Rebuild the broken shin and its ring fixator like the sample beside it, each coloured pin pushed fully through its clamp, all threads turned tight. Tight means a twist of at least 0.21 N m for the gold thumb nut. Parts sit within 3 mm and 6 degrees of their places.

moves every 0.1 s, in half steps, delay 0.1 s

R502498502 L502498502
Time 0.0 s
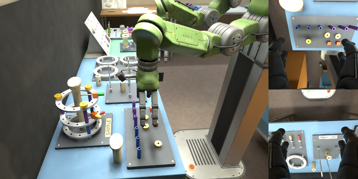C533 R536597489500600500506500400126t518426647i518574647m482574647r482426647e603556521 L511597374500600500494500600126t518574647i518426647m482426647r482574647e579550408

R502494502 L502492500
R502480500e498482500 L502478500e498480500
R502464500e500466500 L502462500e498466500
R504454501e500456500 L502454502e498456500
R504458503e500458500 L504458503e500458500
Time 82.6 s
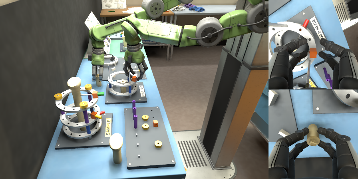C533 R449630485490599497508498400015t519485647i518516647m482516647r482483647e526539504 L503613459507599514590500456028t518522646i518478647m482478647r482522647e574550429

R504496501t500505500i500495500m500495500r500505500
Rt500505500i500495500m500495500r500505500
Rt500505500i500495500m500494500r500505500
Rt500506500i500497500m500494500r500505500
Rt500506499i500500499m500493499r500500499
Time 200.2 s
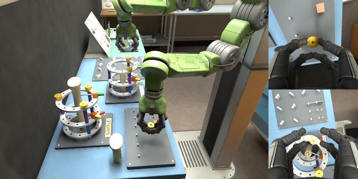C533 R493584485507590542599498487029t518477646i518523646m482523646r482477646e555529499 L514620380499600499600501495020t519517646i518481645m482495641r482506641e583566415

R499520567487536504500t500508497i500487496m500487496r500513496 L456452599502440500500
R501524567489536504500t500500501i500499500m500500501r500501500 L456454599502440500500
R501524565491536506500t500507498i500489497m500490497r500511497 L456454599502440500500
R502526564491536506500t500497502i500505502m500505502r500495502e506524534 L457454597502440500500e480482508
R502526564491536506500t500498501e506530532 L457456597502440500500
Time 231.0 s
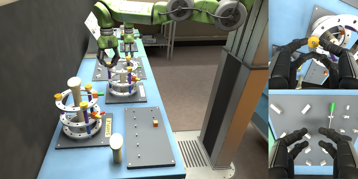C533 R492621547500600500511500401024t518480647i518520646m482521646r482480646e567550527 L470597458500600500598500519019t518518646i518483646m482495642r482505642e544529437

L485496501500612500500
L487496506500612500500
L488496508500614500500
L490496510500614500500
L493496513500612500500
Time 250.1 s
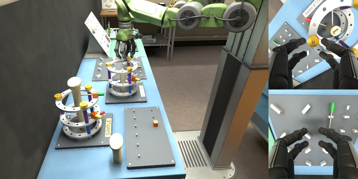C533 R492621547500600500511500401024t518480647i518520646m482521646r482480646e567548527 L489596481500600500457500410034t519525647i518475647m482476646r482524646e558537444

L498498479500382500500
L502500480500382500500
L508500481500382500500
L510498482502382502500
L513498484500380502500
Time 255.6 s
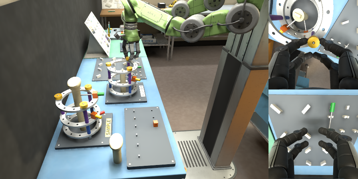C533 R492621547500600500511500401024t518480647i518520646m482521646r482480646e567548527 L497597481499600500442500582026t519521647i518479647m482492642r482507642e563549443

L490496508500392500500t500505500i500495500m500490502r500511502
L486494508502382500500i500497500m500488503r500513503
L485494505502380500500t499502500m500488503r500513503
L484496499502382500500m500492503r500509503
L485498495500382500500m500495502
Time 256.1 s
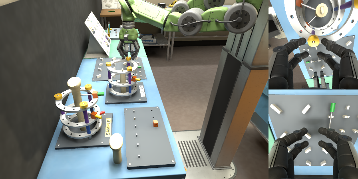C533 R492621547500600500511500401024t518480647i518520646m482521646r482480646e567548527 L493597483500600500400500494033t518525647i518476647m482479646r482521646e560543445

L485498493500382502500m500497501r500503501
L488498489500382502500
L491498486502380500500
L491498484502380500500
L496500481500382500500
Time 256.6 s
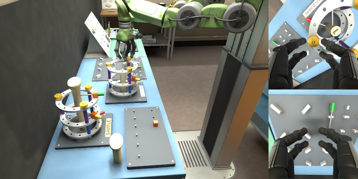C533 R492621547500600500511500401024t518480647i518520646m482521646r482480646e567548527 L489596481500600500457500410033t518525647i518476647m482476647r482524647e558537444

L500498480500382500500
L504498480500382500500
L506498481500382500500
L510498482500382500500
L513498484500382502500
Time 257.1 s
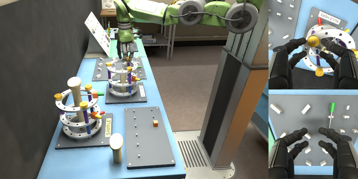C533 R492621547500600500511500401024t518480647i518520646m482521646r482480646e567548527 L490596476500600500557500418033t518525647i518476647m482476647r482524647e559533442

L517498487502380502500
L518500489502380500500
L520500492502382500500
L519498498500382500500
L520498502500382500500
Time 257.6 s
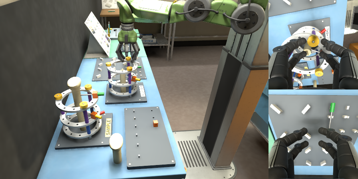C533 R492621547500600500511500401024t518480647i518520646m482521646r482480646e567548527 L494596474499600500600501510033t518525647i518476647m482476647r482524647e564528440

L519498506500382500500
L519502508500382500500
L514502511502382500500
L512502512502380500500
L508502514502390500500t500495500i500505500m500504500r500495500
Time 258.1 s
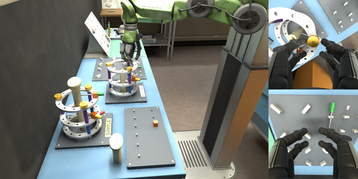C533 R492621547500600500511500401024t518480647i518520646m482521646r482480646e567548527 L497597477500600500540500592033t518525647i518476647m482476647r482524647e566526440

L506500511500412500500i500506500m500505500
L503498507500440500500t500495500i500506500m500505500r500495500
L504498503500470500500t500495500i500506500m500505500r500495500
Lt500497499i500505498m500504499r500496499
Lt500484494i500523490m500521491r500479491
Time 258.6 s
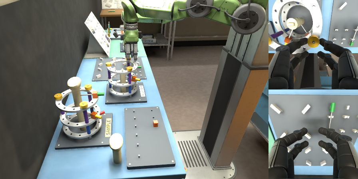C533 R492621547500600500511500401024t518480647i518520646m482521646r482480646e567548527 L498597479500600500495500600023t518520647i518481648m482482646r482517647e565526441

L502500498500500500500t500474487i500538479m500534481r500466481
Lt500473486i500539478m500532481r500468481
L502498498t500474487i500537480m500522488r500478487
Re498498500 L503498496500510500500t501477489i500534482m500518490r500482490e500512498
L502496492500530500500t500478490i500533484m500517492r500483491
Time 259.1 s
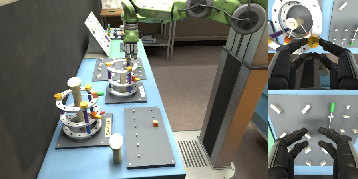C533 R492621547500600500511500401024t518480647i518520646m482521646r482480646e567548527 L498597479500600500497500600019t518518646i518482646m482495641r482505641e565527441

L500496490500558500500t500479491i500531485m500516492r500484492
L497496485500588500500m500515492
L495496483500610500500t500480492i500530486m500514493r500485493
L491498484500618500500t500481492i500528487m500513494r500486493
L489498486500618500500t500482493i500527488m500512495r500487494
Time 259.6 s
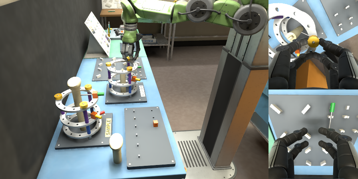C533 R492621547500600500511500401024t518480647i518520646m482521646r482480646e567547527 L497597476500600499568500573020t518518646i518482647m482495642r482505642e565531440

L488498489502618500500i500526489m500511495r500489495
L485498493500620500500t500483493i500525489m500510495r500490495
L484498497500620500500t500485494i500523490m500508496r500491496
L484498501500618500500i500522491m500507496r500492496
L485498503500618500500t500486495i500521492m500506497r500493497
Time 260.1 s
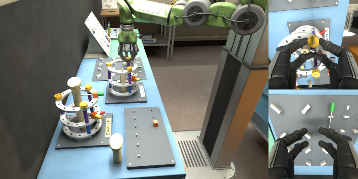C533 R492621547500600500511501401024t518480647i518520646m482521646r482480646e567547527 L492597474500600500597500476020t518518647i518482647m482494643r482506643e562534440

L488498508500618500500
L490498510500620500500t500487495i500520492m500506497r500494497
L491498513500620500500m500505497r500495497
L497498516500620500500i500519493m500504498r500495498
L499498516500618500500t500488495
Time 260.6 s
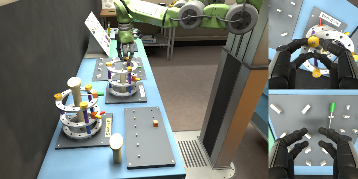C533 R492621547500600500511500401024t518480647i518520646m482521646r482480646e567547527 L489597478500600499527499404020t518518647i518482647m482494642r482506643e558538443

L503498515500618500500t500487495i500520492m500505498
L507498516500618500500r500494497
L511498514500620500500
L514498513500620500500
L517498509500618500500
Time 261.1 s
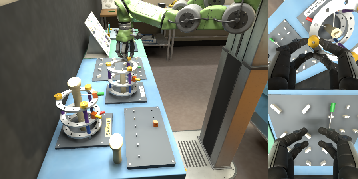C533 R492621547500600500511500401024t518480647i518520646m482521646r482480646e567547527 L490597482500600500429499430020t518518647i518482647m482493643r482506643e558541445

L519498506500618500500
L520498502500618500500
L521498498500618500500
L519498496500620500500
L518498491498620500500
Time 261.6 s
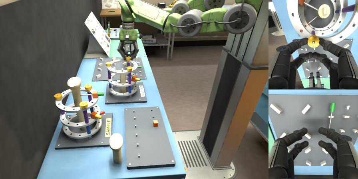C533 R492621547500600500511500401024t518480647i518520646m482521646r482480646e567547527 L495597483499600500404499527020t518518647i518482647m482493643r482506643e561547444

L517498487498618500500
L515498487500610500500t500492497i500512496m500503499r500497499
L511498488500588500500t500498500i500502500m500501500r500499500
L506498491500550500500t500501500i500499500m500499500r500501500
L502498498500498500500t500501500i500499500m500498500r500501500
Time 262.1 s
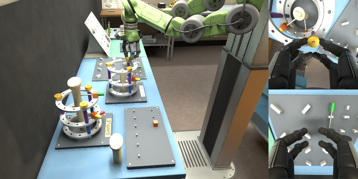C533 R492621547500600500511500401024t518480647i518520646m482521646r482480646e567547527 L497597481499600500455500589023t518520647i518481648m482493643r482507643e563551443

L497500504500450500500t500502500i500498500m500498500r500502500
L492498509500408500500t500502500i500497500m500497500r500503500
L490496510500386500500t500506499i500494499m500490501r500511501
L486494508502378500500t500506499i500496499m500488502r500513502
L485494503502376502500t500503500m500488503r500512503
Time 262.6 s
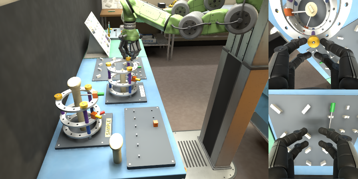C533 R492621547500600500511500401024t518480647i518520646m482521646r482480646e567547527 L495597483500600500406500533034t518526647i518476647m482484644r482515644e561546444

L484496499500376500500t500499500r500508502
L485498495500376500500m500495502r500505502
L483498491502376500500r500503501
L488498488502378502500
L491498486500376500500
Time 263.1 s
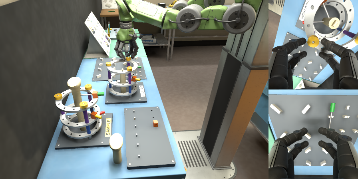C533 R492621547500600500511500401024t518480647i518520646m482521646r482480646e567547527 L490596482500600500428500430034t518525647i518475646m482476647r482524647e558540445

L493498482500376500500r500501500
L496498481500376500500
L500500480500378500500
L506500479502378500500
L510498480502376502500
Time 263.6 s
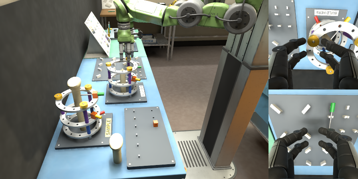C533 R492621547500600500511500401024t518480647i518520646m482521646r482480646e567547527 L489597477500600500530500405034t518525647i518475646m482476647r482524647e559535443

L512498482500376502500
L515498487500376500500
L518498489500376500500
L520498492500376500500
L521502496502378500500
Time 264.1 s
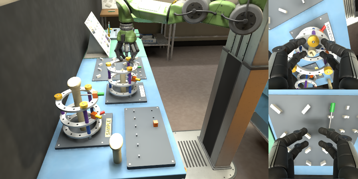C533 R492621547500600500511500401024t518480647i518520646m482521646r482480646e567547527 L493596474499600499599500484034t518525647i518475646m482476647r482525647e562530440

L520502500502378500500
L520502504500376500500
L517502505500384500500t500496500i500504500m500505500r500495500
L513500507502408500500t500490500i500510500m500510500r500490500
L509500506500438500500t500488500i500512500m500512500r500488500
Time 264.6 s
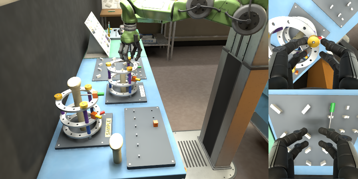C533 R492621547500600500511500401024t518480647i518520646m482521646r482480646e567547527 L497597476500600500566500575027t518521647i518478647m482480647r482521647e565527440

L506498503500470500500t500496499i500506499m500502499r500494499
L502500498500490500500t500489495i500517493m500515493r500485493
Lt500477488i500534481m500529483r500472483
Lt500468481i500544471m500538473r500464474
L502498498i500542473m500529479r500472480
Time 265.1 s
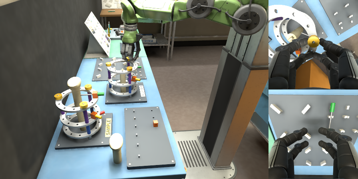C533 R492621547500600500511500401024t518480647i518520646m482521646r482480646e567547527 L497598476500600500555500584020t518518646i518482646m482495641r482505641e565527440

L502496498500502500500t501467481i500544472m500530479r500470480
L499496496500520500500t501468482m500530480
L497494493500544500500t500468483
L492494490500578502500
L488496489502604502500
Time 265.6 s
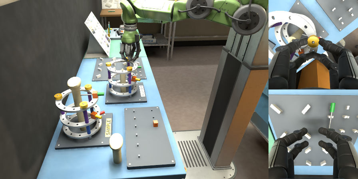C533 R492621547500600500511500401024t518480647i518520646m482521646r482480646e567547527 L496598475500600499578501563019t519517646i518482646m482495641r482505641e565528440

L485494491502620500500
L483494495500624500500
L482496500500624500500
L483496503500624500500
L486496508500622500500
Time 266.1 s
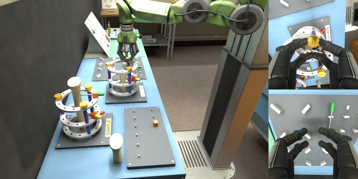C533 R492621547500600500511501401024t518480647i518520646m482521646r482480646e567547527 L492598474500600500592500461019t518517646i518482646m482495642r482505641e561532441

L488494512500622500500
L491494515500624500500
L495496515502624500500
L499496516502624500500
L503494517500624500500
